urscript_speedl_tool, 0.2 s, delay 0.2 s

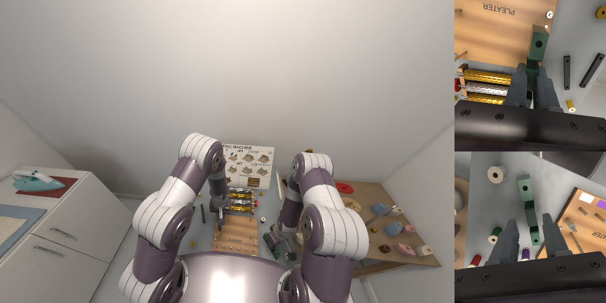R 228 824 226, 0 100 1, -91 0 -42, 36. L -31 753 326, 0 100 -1, -99 0 11, 15. Base. Camera 919, 0 69 72, 100 0 0

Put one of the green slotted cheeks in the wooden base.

speedl(in_tool([0.000, 0.000, 0.000, 0.00, 0.00, 0.00]), a=5) # right
rq_move(157) # right
speedl(in_tool([-0.001, -0.002, 0.024, 0.00, 0.00, 0.00]), a=5) # left
rq_move(237) # left
set_base([0.000, 0.000, 0.00])
